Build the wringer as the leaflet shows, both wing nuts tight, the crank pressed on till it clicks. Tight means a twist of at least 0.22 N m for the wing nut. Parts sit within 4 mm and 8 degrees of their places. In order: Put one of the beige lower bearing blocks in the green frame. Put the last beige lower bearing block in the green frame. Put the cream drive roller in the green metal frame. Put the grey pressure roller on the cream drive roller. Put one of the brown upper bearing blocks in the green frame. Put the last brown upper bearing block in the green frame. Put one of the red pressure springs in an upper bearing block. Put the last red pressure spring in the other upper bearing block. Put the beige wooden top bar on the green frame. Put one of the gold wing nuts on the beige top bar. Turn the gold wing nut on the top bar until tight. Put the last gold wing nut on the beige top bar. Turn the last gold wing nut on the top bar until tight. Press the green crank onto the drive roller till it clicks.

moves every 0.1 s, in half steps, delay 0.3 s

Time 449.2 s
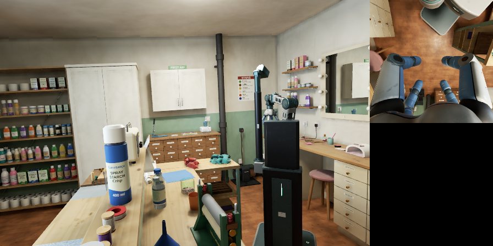C505 R699566754500600500416500555072t500455657i546500657m500545658r455500658e713514685

B544503543
B547503543
B549504546
B552504548
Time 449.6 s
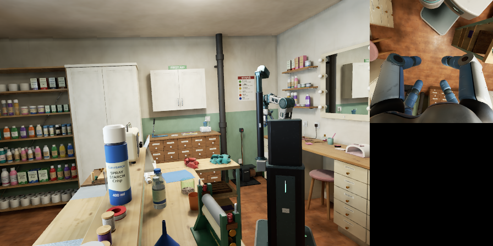C505 R693566771500600500411500545072t500455657i546500657m500545658r455500658e715514704

B555504547
B557504548
B559504551
B561504552
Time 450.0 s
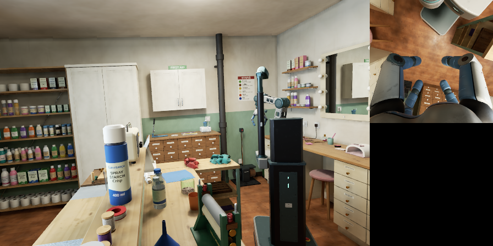C505 R683566791500600500405500532072t500455657i546500657m500545658r455500658e715514728

B563504554
B564504556
B566505558
B568505559
